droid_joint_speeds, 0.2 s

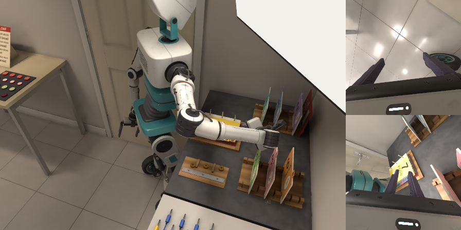R joints 68 112 -84 95 -29 82 -35, 288 -444 1018, 22 76 -61, 21 -64 -74, 30. L joints -24 20 -50 32 35 -17 -71, -181 326 393, -34 0 -94, 94 3 -34, 128. Torso joints 385. Base. Camera -299 -1128 1860, 24 71 -67, 94 -33 -2

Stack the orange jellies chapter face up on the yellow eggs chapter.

[-0.02, -0.35, 0.53, -0.45, -0.53, 0.53, -0.09, 0.81, 0.00, 0.00, 0.00, 0.00, 0.00, 0.00, 0.00, 0.00, 0.000, 0.000, 0.000, 0.00]
